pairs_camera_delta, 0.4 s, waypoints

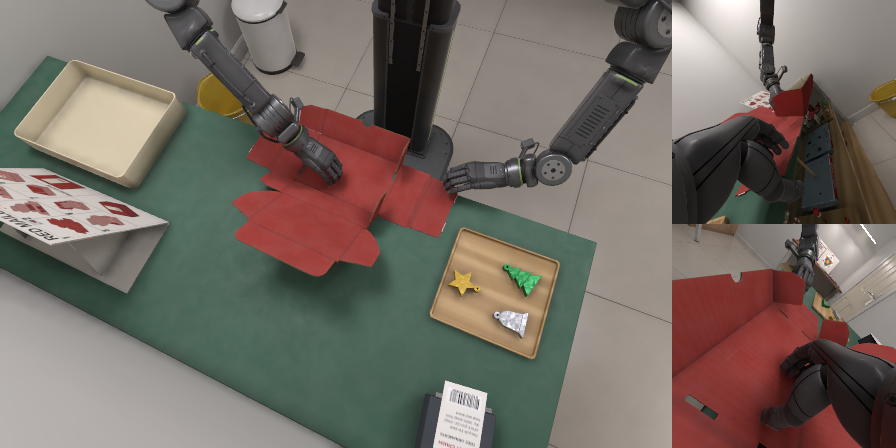R -27 -138 971, 8 35 93, 88 41 -23, 53, tips 13 7 105, 18 73 105, 3 72 105, -10 72 102, -23 74 92. L 290 -98 929, -40 29 87, 91 20 35, 44, tips 12 -11 104, 18 -67 105, 3 -68 105, -10 -68 102, -23 -70 92. Base. Camera 869, -9 -35 -93

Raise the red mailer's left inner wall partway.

R: position x=-1 y=+2 z=+8 rotation rx=+0.9 ry=-1.0 rz=+0.2 grip=+4 thumb thumb_x=+0 thumb_y=+1 thumb_z=+0 index index_x=+0 index_y=-3 index_z=+0 middle middle_x=+0 middle_y=+11 middle_z=+2 ring ring_x=+0 ring_y=+0 ring_z=+0 little little_x=+0 little_y=+0 little_z=+0 | L: position x=-20 y=+8 z=+1 rotation rx=-0.1 ry=+0.2 rz=-0.1 grip=+1 thumb thumb_x=+0 thumb_y=+0 thumb_z=+0 index index_x=+0 index_y=+0 index_z=+0 middle middle_x=+0 middle_y=+1 middle_z=+0 ring ring_x=+0 ring_y=+0 ring_z=+0 little little_x=+0 little_y=+0 little_z=+0 | base forward=+0 left=+0 turn_left=+0.0
